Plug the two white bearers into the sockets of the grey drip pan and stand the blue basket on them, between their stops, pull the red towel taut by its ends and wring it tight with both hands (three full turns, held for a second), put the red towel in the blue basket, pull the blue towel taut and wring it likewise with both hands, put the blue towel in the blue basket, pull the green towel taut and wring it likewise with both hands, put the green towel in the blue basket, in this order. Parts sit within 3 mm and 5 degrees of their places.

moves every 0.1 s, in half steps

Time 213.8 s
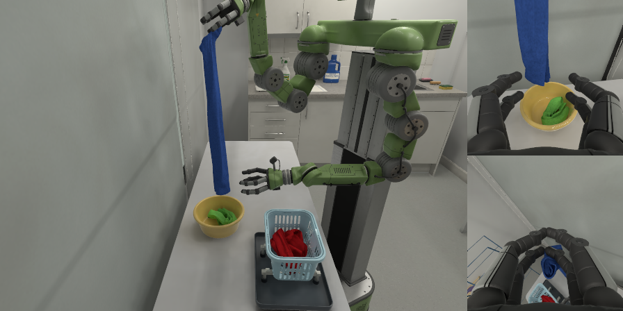C527 R482507483440534427441543569000t519499647i518507648m482506648r482492648e537560537 L509649479402517510512510599075t518545646i518455647m482455646r482545647e648630473

hold
hold
hold
hold
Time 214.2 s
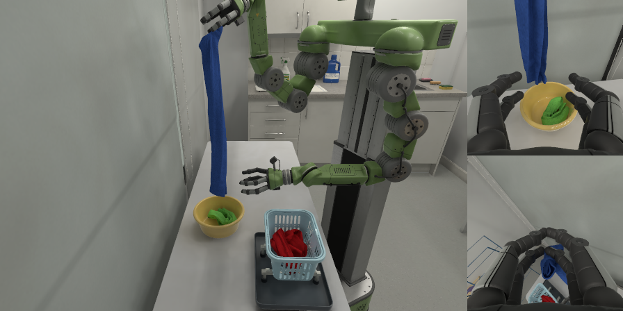C527 R482507483440534427441543569000t519499647i518507648m482506648r482492648e537560537 L510649479402517510512510599075t518545646i518455647m482455646r482545647e648630473

hold
hold
hold
hold
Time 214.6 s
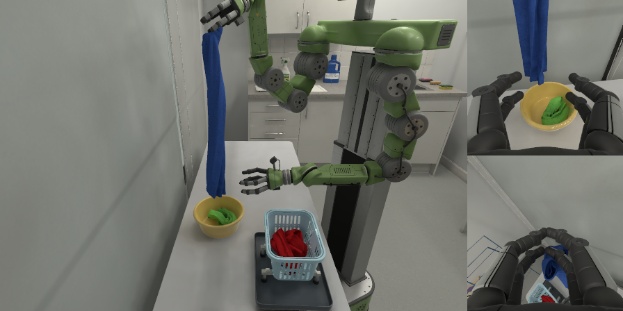C527 R482507483440534427441543569000t519499647i518507648m482506648r482492648e537560537 L510649479402516510512510599075t518545646i518455647m482455646r482545647e648630473

hold
hold
hold
hold
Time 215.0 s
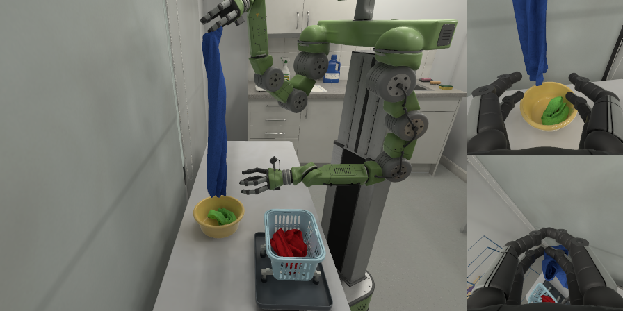C527 R482507483440534427441543569000t519499647i518507648m482506648r482492648e537560537 L510649479402517510512510599075t518545646i518455647m482455646r482545647e648630473

hold
hold
hold
hold
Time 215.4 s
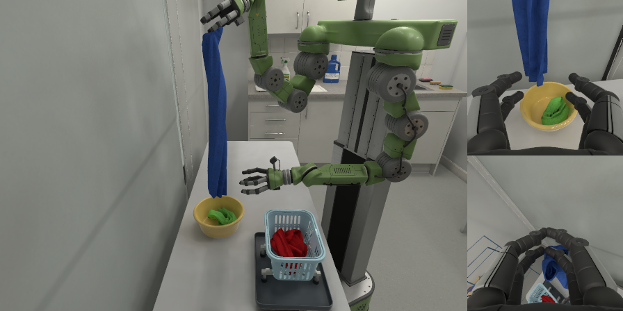C527 R482507483440534427441543569000t519499647i518507648m482506648r482492648e537560537 L510649479402516510512510599075t518545646i518455647m482455646r482545647e648630473

hold
hold
hold
hold
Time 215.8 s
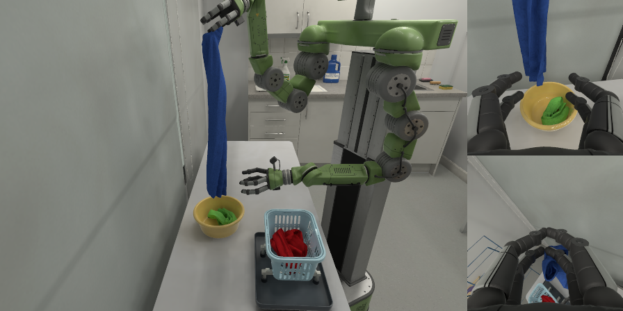C527 R482507483440534427441543569000t519499647i518507648m482506648r482492648e537560537 L510649479402517510512510599075t518545646i518455647m482455646r482545647e648630473

hold
hold
hold
hold
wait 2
